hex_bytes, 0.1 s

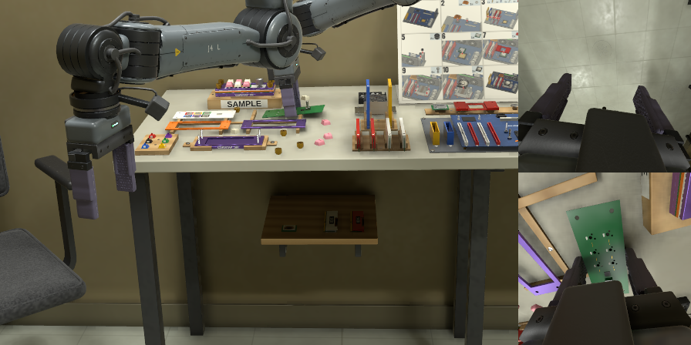R 54 598 2052, 11 99 -1, 19 -1 98, 60. L -236 447 1134, 0 100 0, 37 0 93, 94. Base. Camera 616, -2 35 94, 100 5 0

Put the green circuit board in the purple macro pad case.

8008007E88008008006CF800800800800800800000800800800
